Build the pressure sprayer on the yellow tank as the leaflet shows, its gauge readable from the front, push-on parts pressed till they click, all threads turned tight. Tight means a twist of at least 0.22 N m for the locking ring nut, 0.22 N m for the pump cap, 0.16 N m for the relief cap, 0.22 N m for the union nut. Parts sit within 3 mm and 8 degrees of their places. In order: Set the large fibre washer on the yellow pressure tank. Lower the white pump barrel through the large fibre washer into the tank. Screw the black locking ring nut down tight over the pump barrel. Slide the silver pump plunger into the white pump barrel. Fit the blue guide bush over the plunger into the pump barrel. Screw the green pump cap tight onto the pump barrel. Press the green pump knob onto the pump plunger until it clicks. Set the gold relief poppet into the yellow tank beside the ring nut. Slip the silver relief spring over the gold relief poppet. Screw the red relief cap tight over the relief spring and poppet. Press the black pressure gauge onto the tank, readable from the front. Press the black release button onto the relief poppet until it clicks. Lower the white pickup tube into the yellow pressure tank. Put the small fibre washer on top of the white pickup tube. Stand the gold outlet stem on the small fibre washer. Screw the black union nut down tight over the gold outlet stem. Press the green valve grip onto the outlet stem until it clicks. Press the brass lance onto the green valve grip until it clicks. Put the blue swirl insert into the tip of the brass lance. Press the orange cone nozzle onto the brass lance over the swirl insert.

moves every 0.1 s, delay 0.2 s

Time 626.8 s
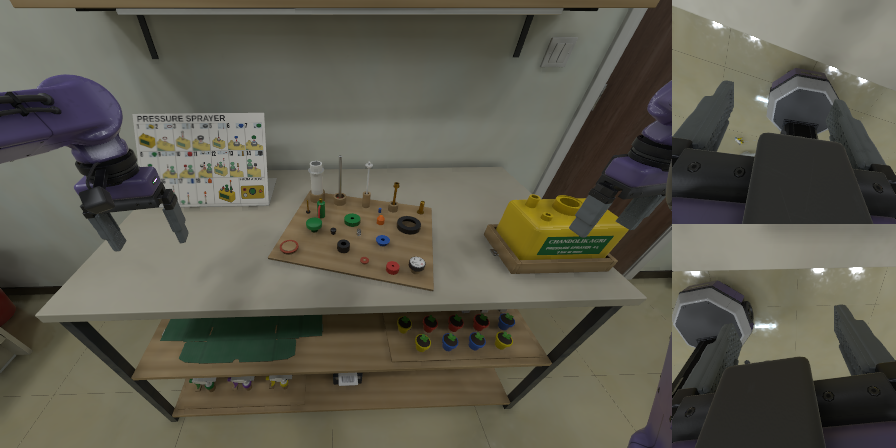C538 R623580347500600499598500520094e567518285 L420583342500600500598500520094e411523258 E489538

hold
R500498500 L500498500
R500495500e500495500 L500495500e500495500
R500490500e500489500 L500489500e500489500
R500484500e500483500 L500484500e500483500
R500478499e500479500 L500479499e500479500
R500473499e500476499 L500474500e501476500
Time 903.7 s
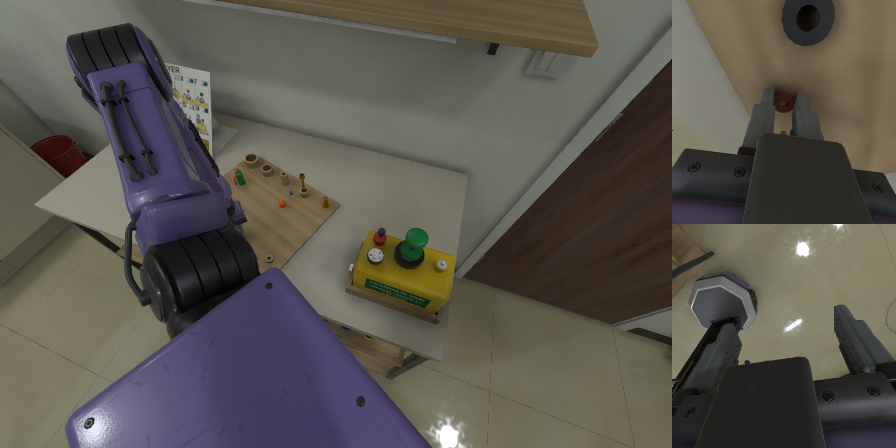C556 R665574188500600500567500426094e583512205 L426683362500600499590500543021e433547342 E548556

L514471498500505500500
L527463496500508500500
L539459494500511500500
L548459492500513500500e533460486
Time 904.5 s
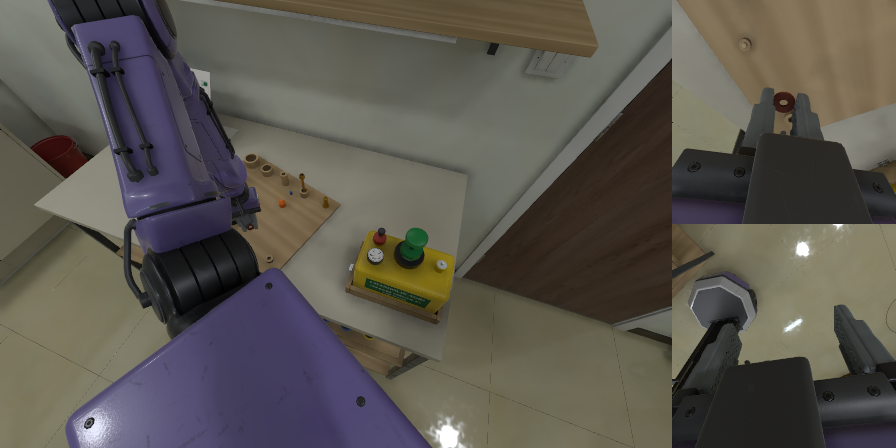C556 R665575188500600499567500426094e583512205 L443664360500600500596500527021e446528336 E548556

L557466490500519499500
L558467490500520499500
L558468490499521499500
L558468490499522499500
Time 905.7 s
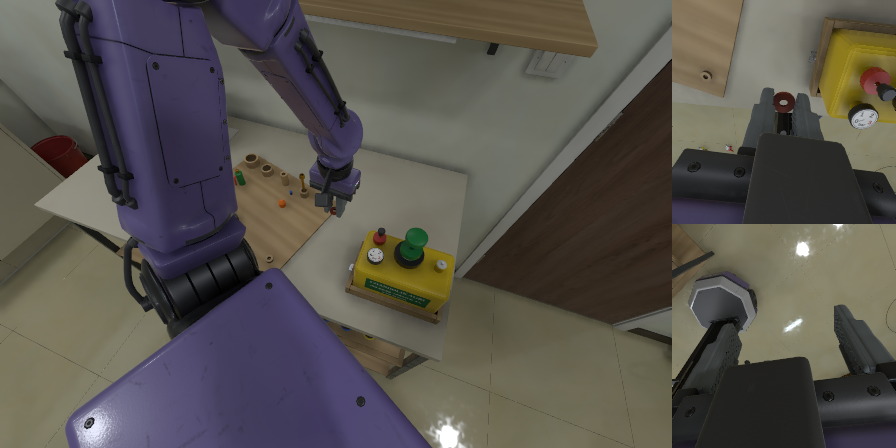C556 R665575188500600499567500426094e583512205 L504630348499600500589501454021e473507311 E548556

L562482476499522499500
L562484474499520499500
L562486472499519499500
L562492471500518499500
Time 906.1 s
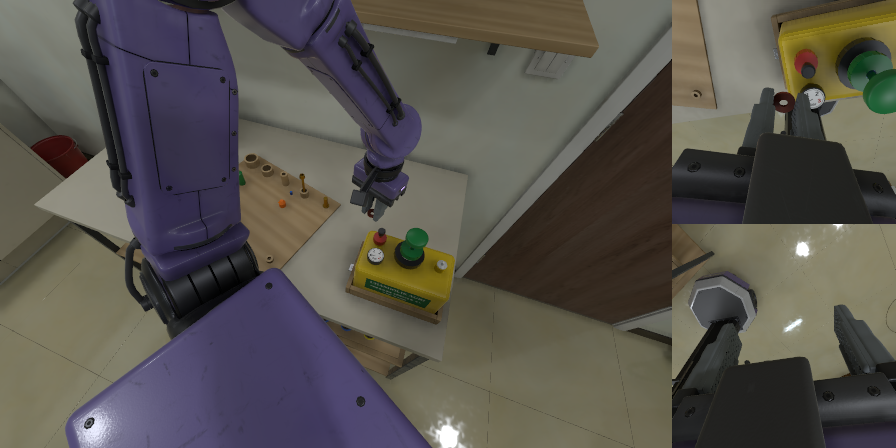C556 R665575188500600499567500426094e583512205 L525623340499600500572501431021e479507308 E548556

L562497470500517499500
L559508471499515499500
L555520472499514499500
L544531478499512498500
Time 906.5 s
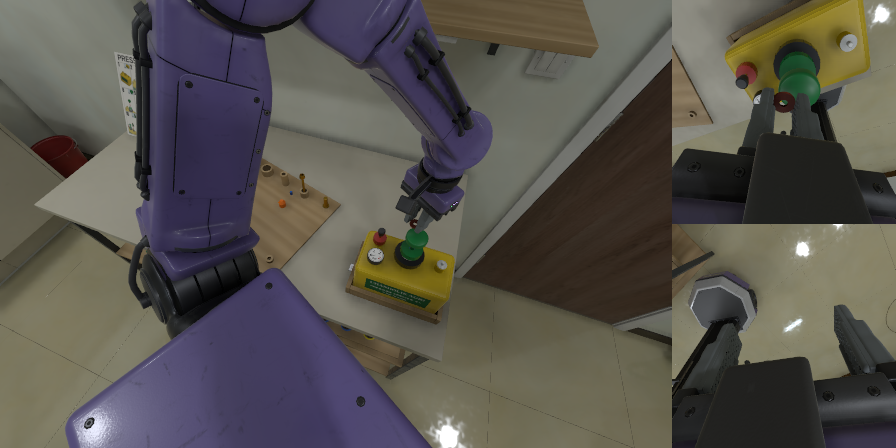C556 R665575188500600499567500426094e583512205 L547620330498600501555501416021e490509306 E548556

L530537485499511498500
L517535492499508498500
L508528497500506499500
L503518500
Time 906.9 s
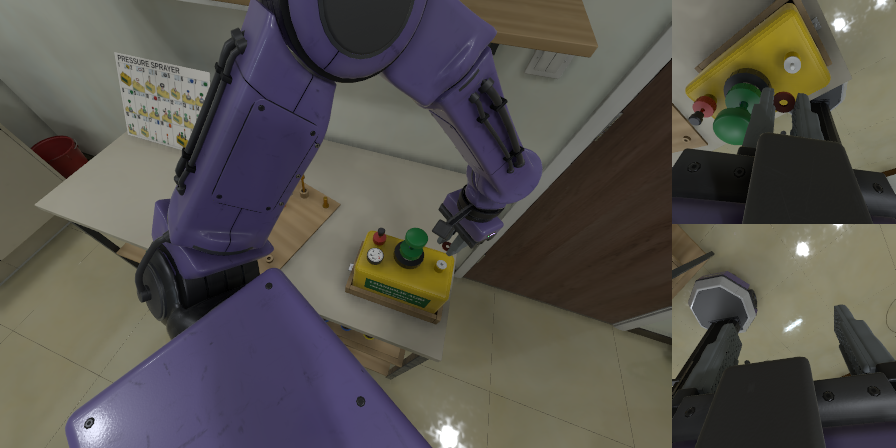C556 R665575188500600500567500426094e582512205 L562629321498600500541501409021e503517307 E548556

hold
hold
hold
L500500500
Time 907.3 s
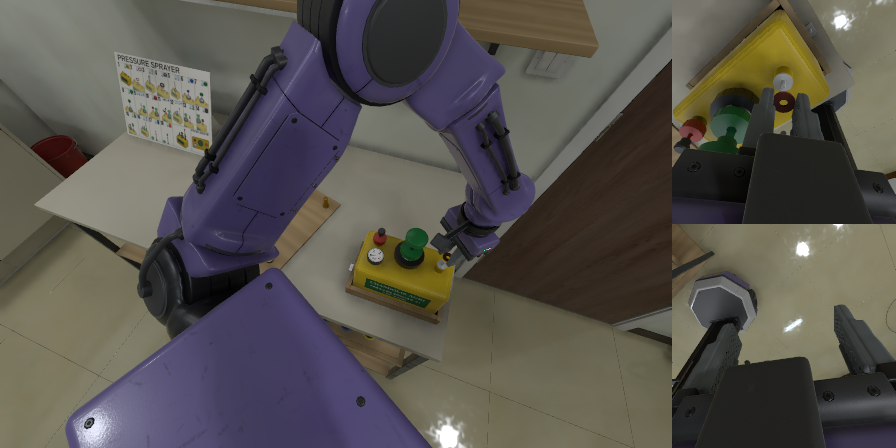C556 R665575188500600499567500426094e583512205 L565637320499600500536500407021e509521308 E548556

L500502501
L500504501
L500506501
L500506500
L500506500
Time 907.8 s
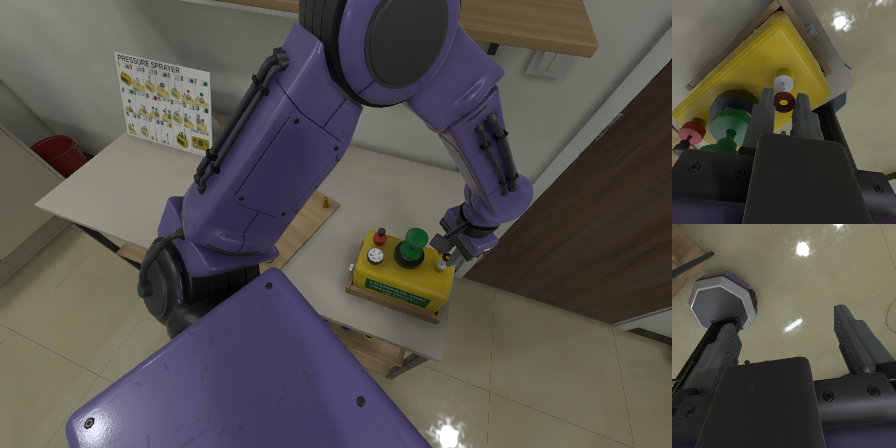C556 R665575188500600500567500426094e583512205 L565638320499600500536500407021e509522308 E548556

L500505500
L500506500
L500506500
L500506500
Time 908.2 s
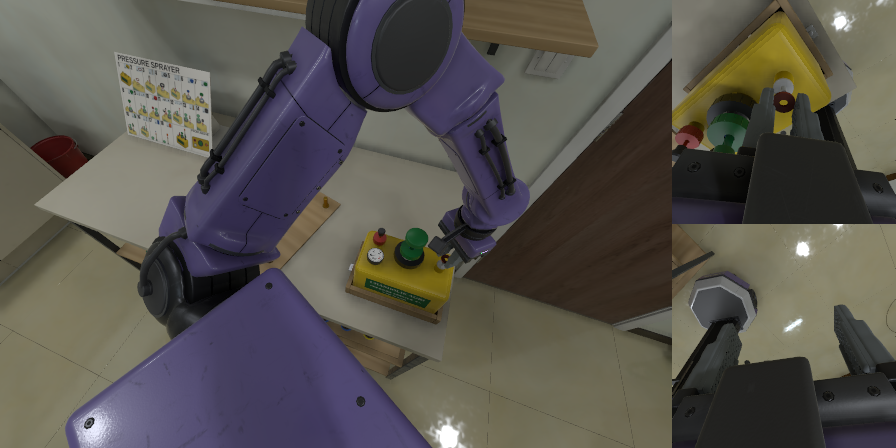C556 R665575188500600500567500426094e583512205 L565640320499600500536500407021e510523308 E548556

L500505500
L499505500
L499506500
L499506500
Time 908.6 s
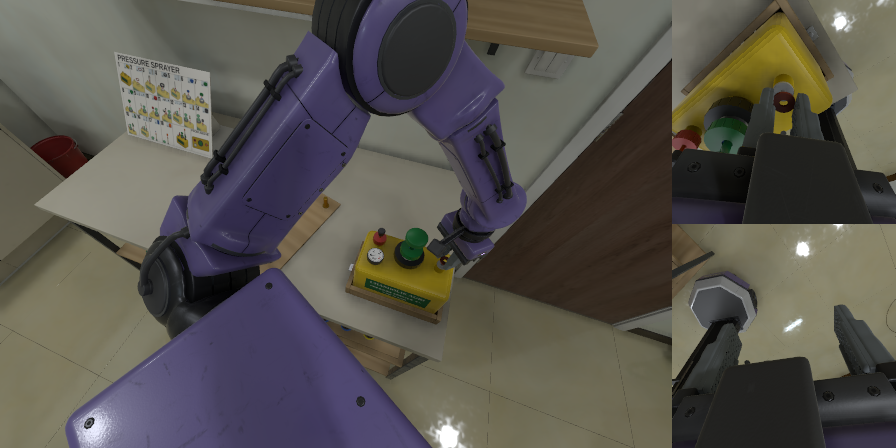C556 R665575188500600500567500426094e583512205 L565642320499600500536500407021e511524309 E548556

L500506500
L500506500
L500507500
L499507500
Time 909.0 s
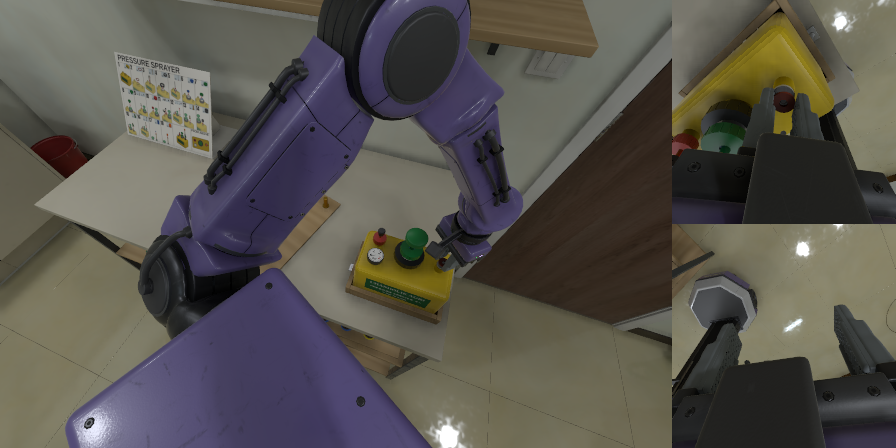C556 R665575188500600500567500426094e583512205 L565645320499600500536500407021e512525309 E548556

L499506500
L499504500
hold
L500500500
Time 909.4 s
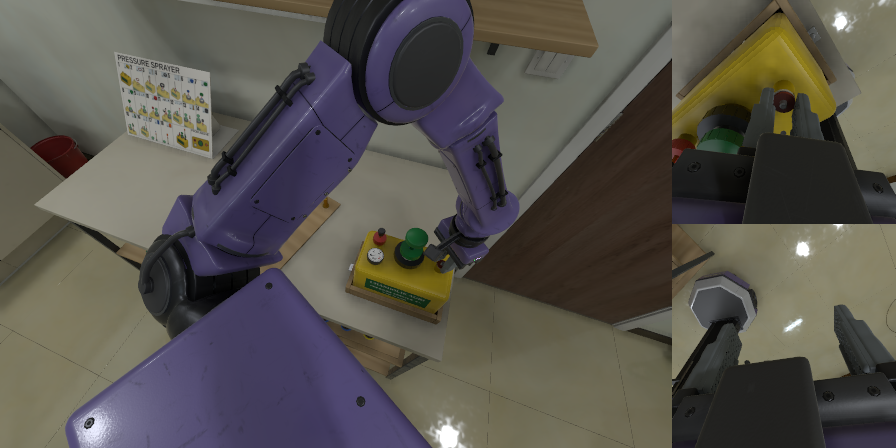C556 R665575188500600500567500426094e583512205 L564647320499600500536500407021e513526309 E548556

hold
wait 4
L500500500500500500512
hold
hold
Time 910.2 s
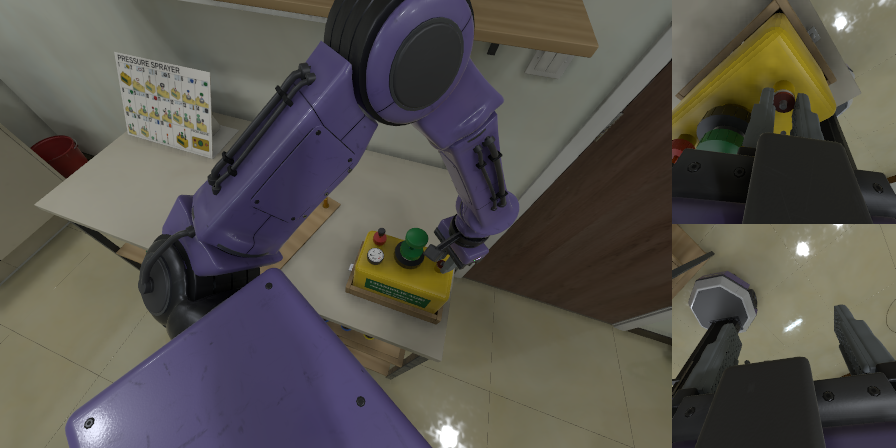C556 R665575188500600500567500426094e583512205 L565647320499600500536500407023e513526309 E548556

hold
L500497500
L499490500
L499482503500499500500
L497475510500497500500
L493475522500495500500
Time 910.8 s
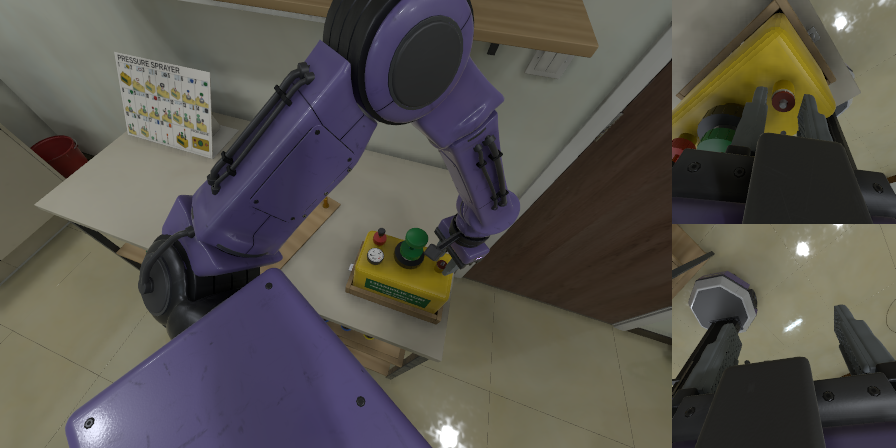C556 R665575188500600500567500426094e583512205 L565646320499600500536500407033e513526309 E548556

L486481537499492500500
L480491548499490500500
L475500554500488500500
L471506554500487500500
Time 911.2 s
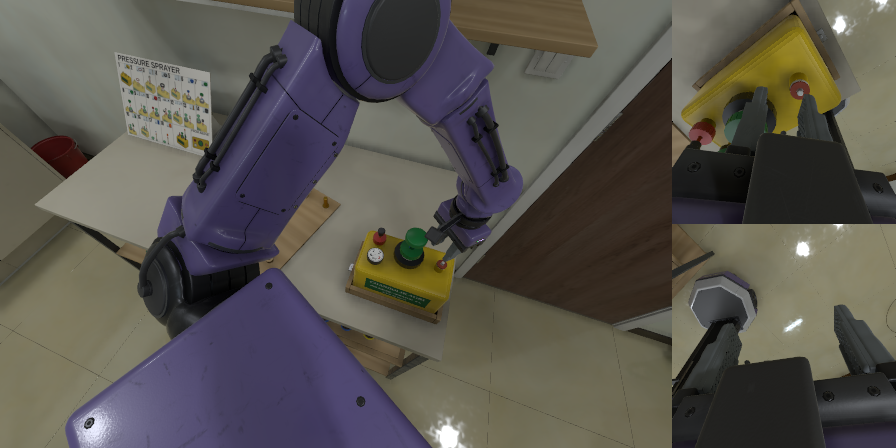C556 R665575188500600500567500426094e583512205 L562638327499600500541500409033e507522311 E548556

L467510551500486500500
L463512548500485500500
L459514544501484500500
L456515541501483500500
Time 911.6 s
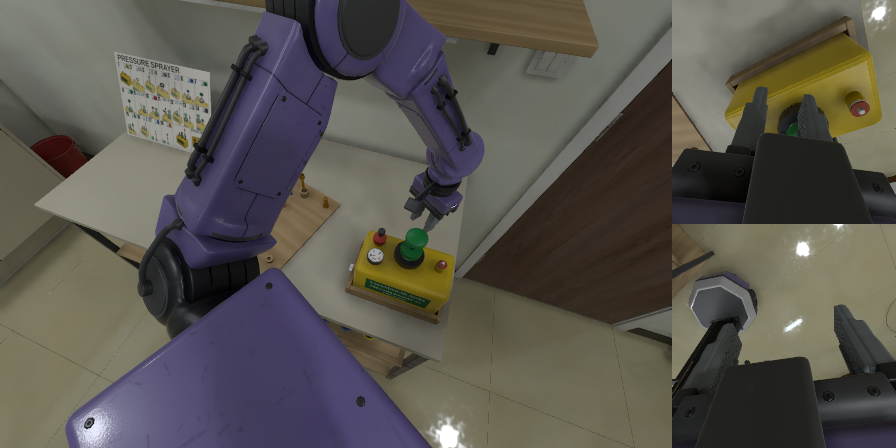C556 R665575188500600500567500426094e583512204 L553639346500600499555499416033e501523320 E548556

L453516539501482500500
L452517537500481500500
L451518535500481500500
L451519533500481500500
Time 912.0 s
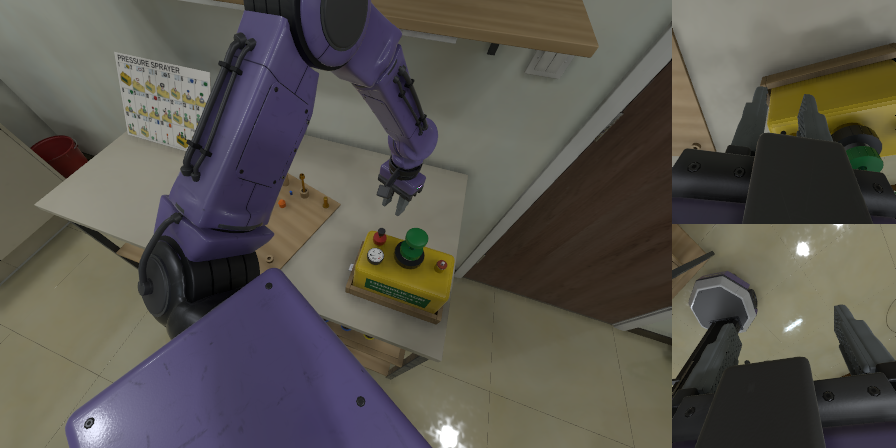C556 R665575188500600500567500426094e583512205 L538644361500600499571499429033e495525327 E548556

L451520533501482501500
L451521532501483501500
L453522533501485500500
L454524534500486500500
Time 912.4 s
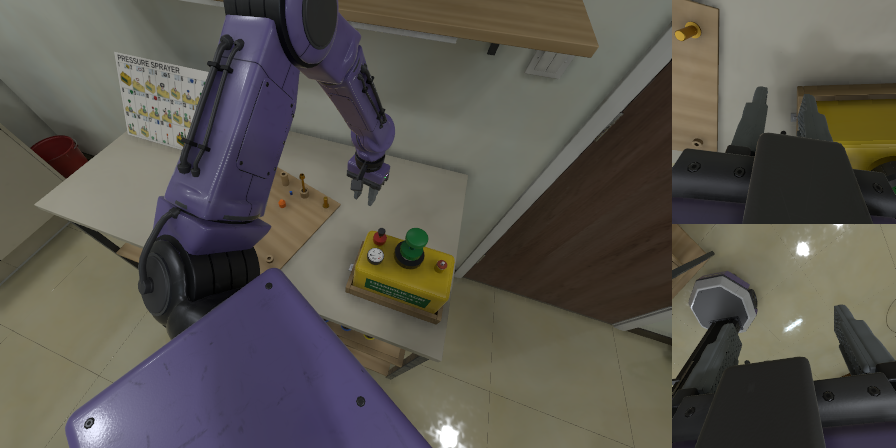C556 R665575188500600500567500426094e583512205 L520651373500600499585499448033e488529334 E548556

L457527534500487500500
L461528532500489500500
L469527528501491500500
L478525522501493500500
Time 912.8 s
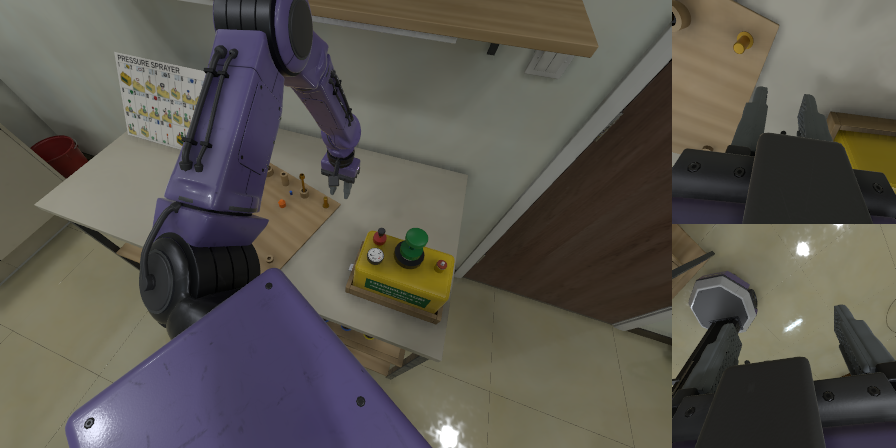C556 R665575188500600500567500426094e583512205 L504659386500600499593499464033e481536342 E548556

L486523514501495500500
L492519508501496500500
L497512503
hold
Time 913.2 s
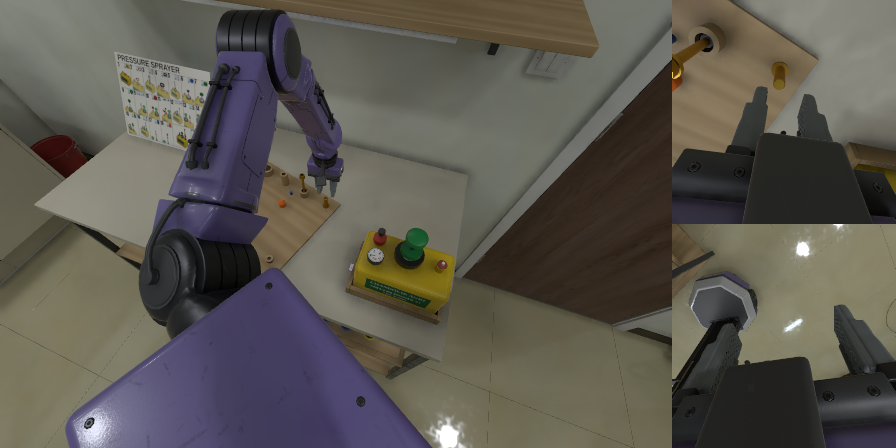C556 R665574188500600500567500426094e583512205 L495669394501600499596499473033e477545348 E548556

L500500500500500500500
L500499500
hold
L501503500500500500496
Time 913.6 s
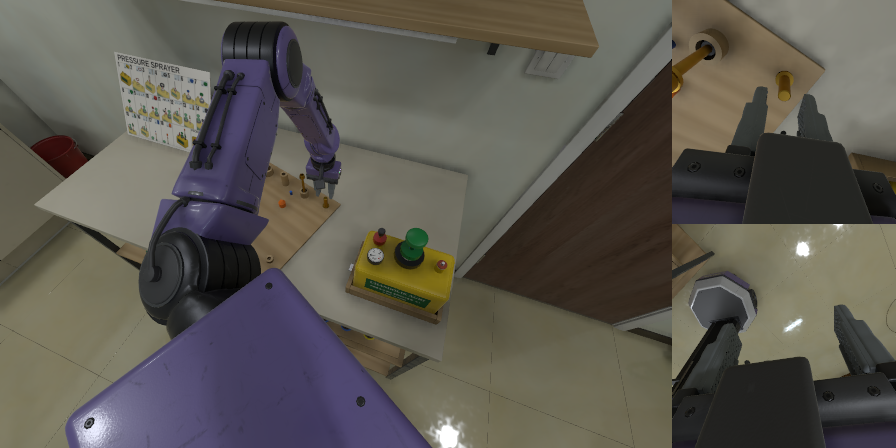C556 R665575188500600500567500426094e583512205 L494672395500600500597500475033e478548349 E548556

L501509499
L501516498
L500519498
L500519499
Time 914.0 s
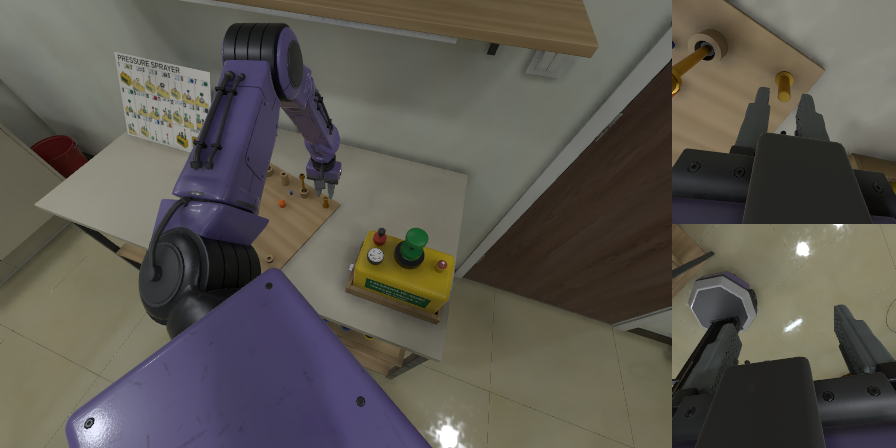C556 R665575188500600500567500426094e583512205 L494673395500600500597500475029e478549349 E548556

L500518500
L500514500
L500508500
hold
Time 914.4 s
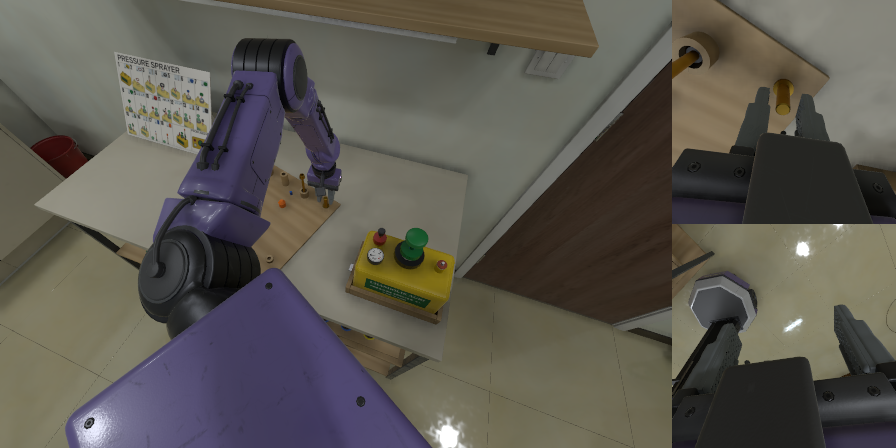C556 R665575188500600500567500426094e583512205 L494679394500600500597500475029e479554351 E548556

hold
hold
hold
L500500500500500500480
hold
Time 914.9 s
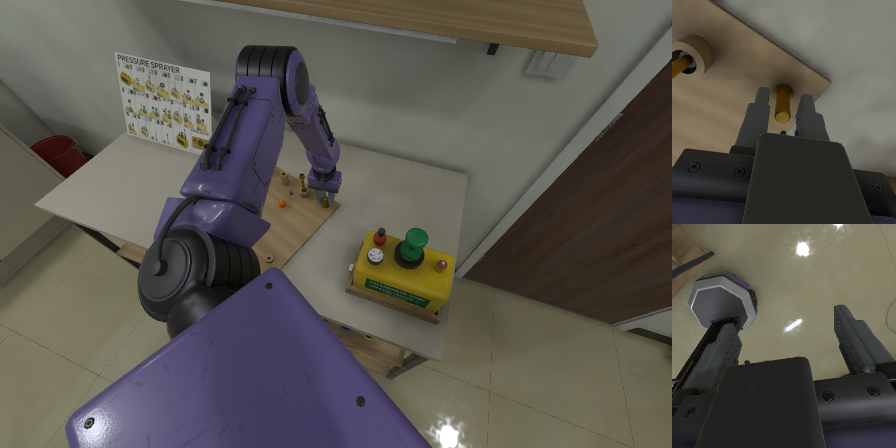C556 R665575188500600500567500426094e583512205 L494681395500600500597500475029e479556351 E548556

hold
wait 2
L501491498500501500500
L504479496500503500500
L513466488500505500500e500469490
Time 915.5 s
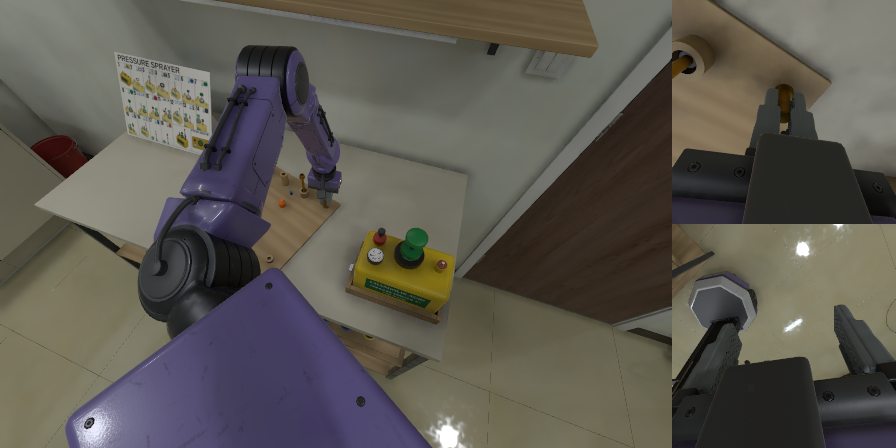C556 R665575188500600500567500426094e583512205 L494681395500600500597500475013e479556351 E548556

L523459478500508500500
L532457470500510500500
L538458465500512500500
L542461463499513500500
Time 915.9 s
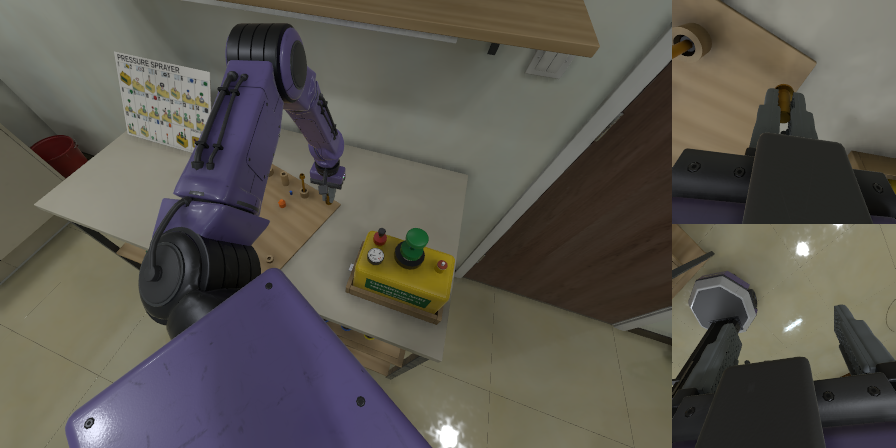C556 R665574188500600499567500426094e583512204 L498672391501600500595499470013e479546348 E548556

L544464463499515501500
L546466463499516501500
L547467464499518500500
L549468466499518500500
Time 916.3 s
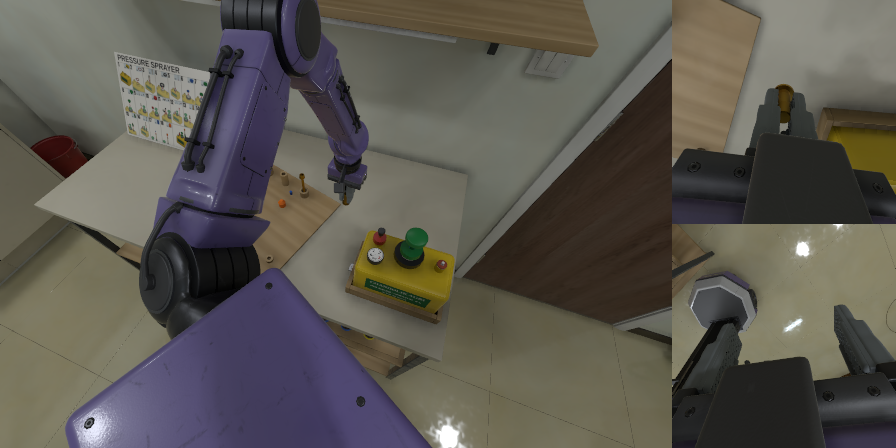C556 R665574188500600499567500426094e583512205 L512657378501600500589500455013e485533339 E548556

L550468468500519500500
L551469468500519500500
L552470468500519499500
L550471465499519499500
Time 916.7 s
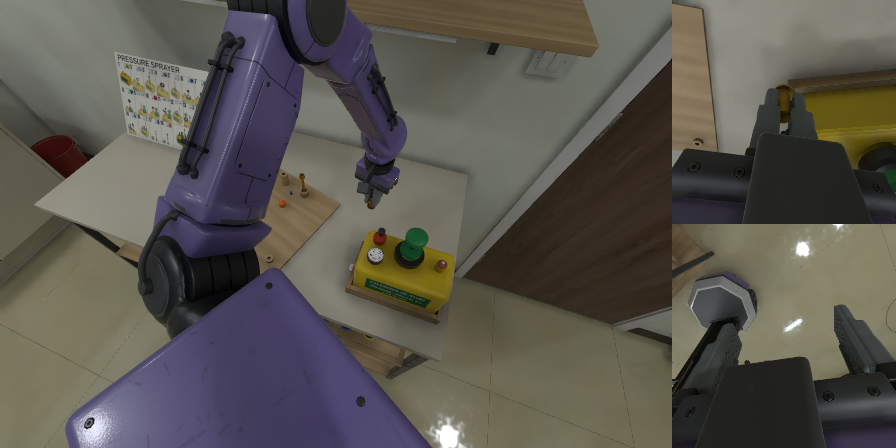C556 R665574188500600499567500426094e583512205 L529646366500600500577500437013e492525330 E548556

L547472460499518500500
L541475453499517500500
L536478448500516500500
L531482444500514500500
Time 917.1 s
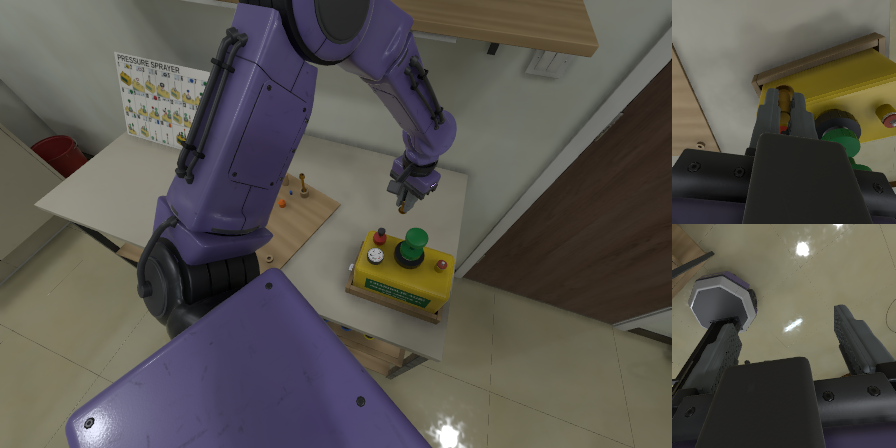C556 R665574188500600499567500426094e583512205 L547635354500600500560500420013e497521322 E548556

L528486442500513500500
L523494446499511500500
L518503454499509499500e511499486
L511512468499506499500e511504493
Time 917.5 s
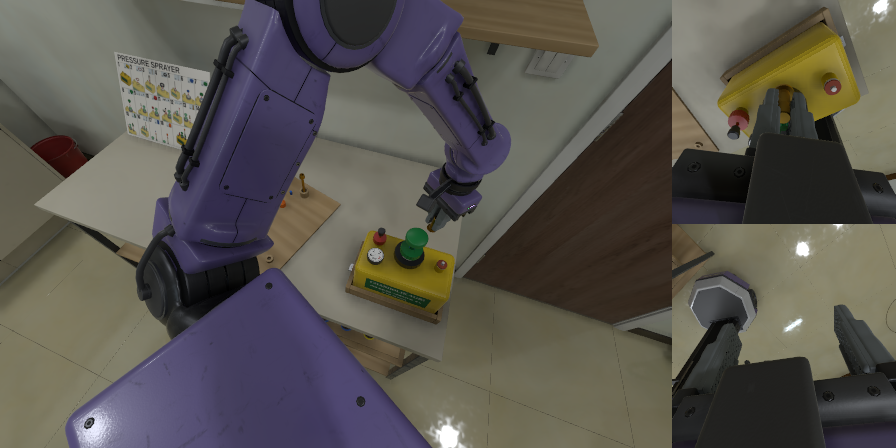C556 R665574188500600499567500426094e583512205 L559628334500600500545500411013e501517312 E548556

L506517481500504500500e511507498
L503514491500503500500e508507500
L501507497e504503501
Le501501500
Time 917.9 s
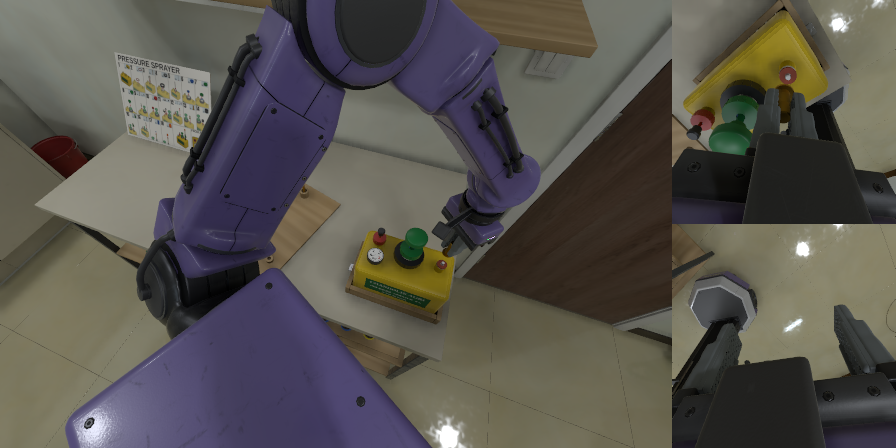C556 R665575188500600500567500426094e583512205 L564631321500600500537499407013e505518307 E548556

hold
hold
L500500500
L500502500
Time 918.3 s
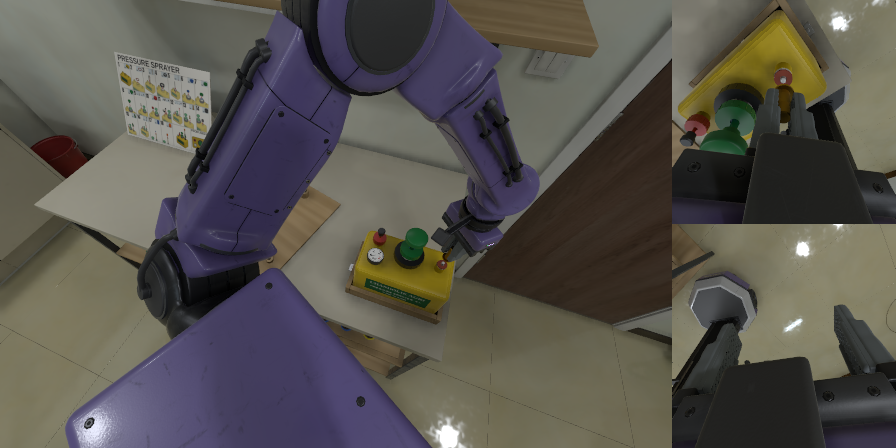C556 R665574188500600500567500426094e583512205 L565633320500600500535499406013e506519307 E548556

L500504500
L500505501
L500505501
L500505500
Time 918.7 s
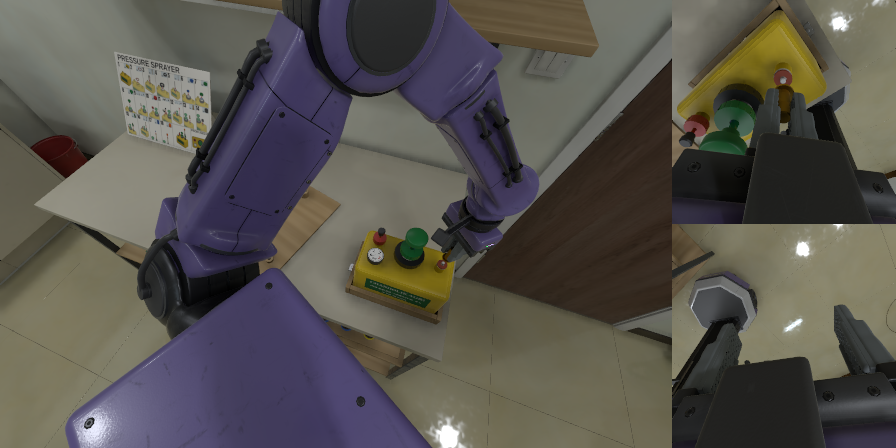C556 R665574188500600500567500426094e583512205 L565634320500600500535499406013e506519307 E548556

L500506500
L500506500
L500506500
L500505500
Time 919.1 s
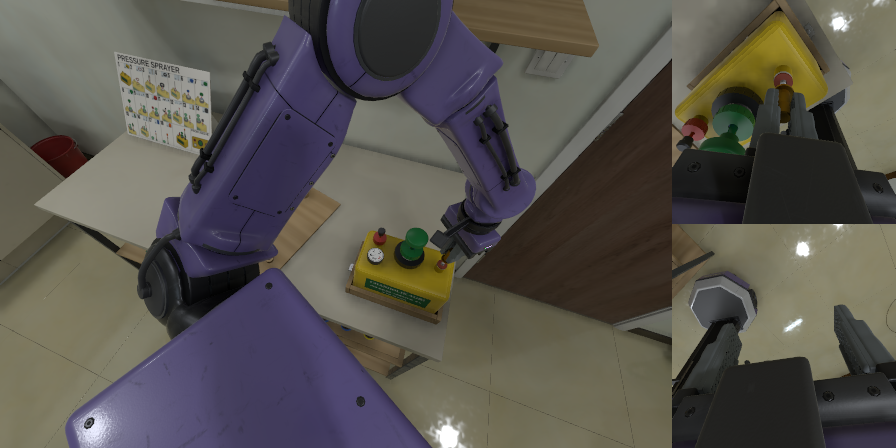C556 R665574188500600500567500426094e583512205 L565636320500600500535500406013e507520308 E548556

L500505500
L500505500
L500506500
L499506500
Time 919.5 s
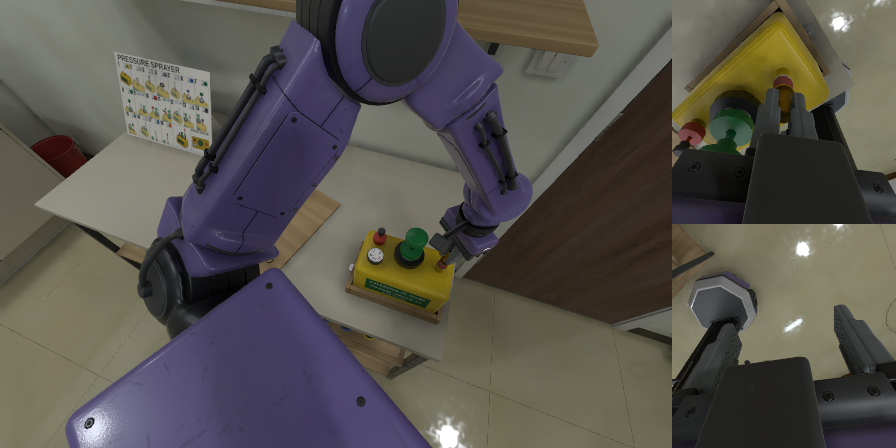C556 R665574188500600500567500426094e583512205 L565638320500600500535499406013e508521308 E548556

L499505500
L499505500
L500505500
L500505500
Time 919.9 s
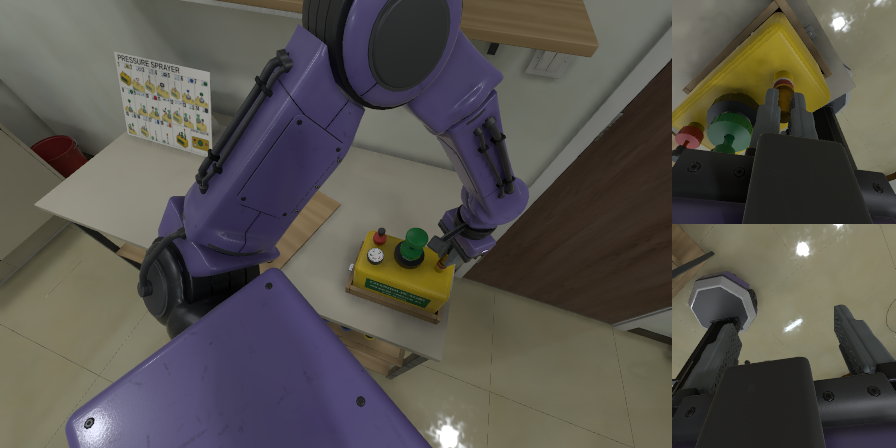C556 R665574188500600500567500426094e583512205 L565640320500600500535500406013e509522308 E548556

L500504500
L500503500
hold
hold
